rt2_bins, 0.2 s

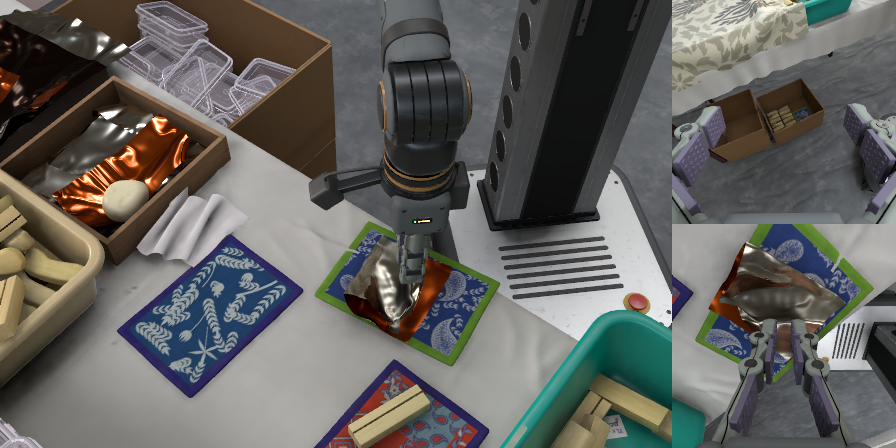R 358 -363 783, 0 0 -100, -100 3 0, 13. L 479 321 909, 40 -80 -44, -91 -39 -12, 106. Camera 801 -468 1443, -61 4 -79, 10 99 -3

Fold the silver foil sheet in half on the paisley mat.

0 128 132 123 128 128 128 223 128 128 128 128 128 128 0
